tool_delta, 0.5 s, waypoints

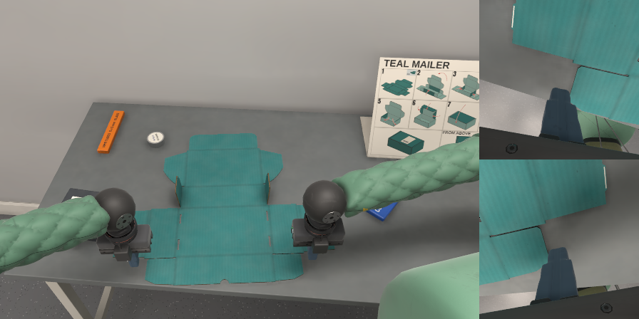R 165 882 511, 0 100 0, 100 0 3, 0. L -264 882 495, 0 100 0, 100 0 3, 0. Base. Camera 933, -1 73 68, 100 1 0

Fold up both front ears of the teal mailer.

R504494539500500500501 L504507539 B500500500
